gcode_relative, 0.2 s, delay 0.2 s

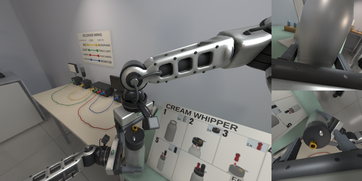R 335 -32 222, 0 0 -100, -53 85 0, 87. L 331 -48 80, -15 -99 1, -99 15 0, 78. Base. Camera 131 -11 499, 88 -11 -47, -12 -99 0

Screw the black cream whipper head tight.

T1 G91 G1 X-0.4 Y0.0 Z-1.4 A0.0 B0.0 C-0.2 S69.5
T2 G91 G1 X0.0 Y0.0 Z0.0 A0.0 B0.0 C0.0 S67.7
